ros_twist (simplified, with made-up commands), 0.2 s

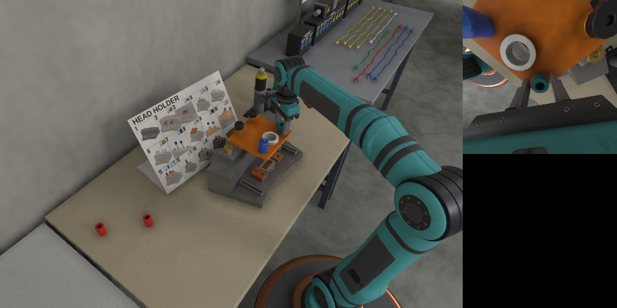R 536 19 195, 0 0 -100, 100 7 0, 40. Base. Camera -211 488 949, 65 -24 -72, -35 -94 1

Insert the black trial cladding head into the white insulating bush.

twist: {linear: {x: 0.003, y: 0.000, z: 0.055}, angular: {x: 0.00, y: 0.00, z: 0.00}}
gripper: {position: 0.040}
cmd_vel: {linear: {x: 0.000, y: 0.000}, angular: {z: 0.00}}
